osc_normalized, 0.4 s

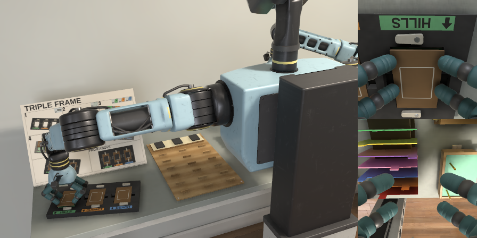R 399 -213 240, 0 0 -100, 0 -100 0, 45, tips 19 -30 115, 19 30 115, -19 30 115, -19 -30 115. L 333 600 10, -6 2 -100, 27 96 0, 39, tips 19 27 112, 19 -28 113, -19 -28 113, -19 27 112. Base. Camera -674 511 726, 87 -27 -42, -32 -95 -5

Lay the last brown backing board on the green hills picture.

[0.000, 0.000, 0.000, 0.000, 0.000, 0.000, 0.20, 0.000, 0.000, 0.000, 0.000, 0.000, 0.000, 0.000, 0.000, 0.000, 0.000, 0.000, 0.000, 0.001, 0.001, -0.002, -0.005, -0.006, -0.004, 0.33, 0.000, 0.017, 0.011, 0.000, -0.021, 0.010, 0.000, -0.037, 0.021, 0.000, 0.026, 0.013, 0.000, 0.000, 0.000]
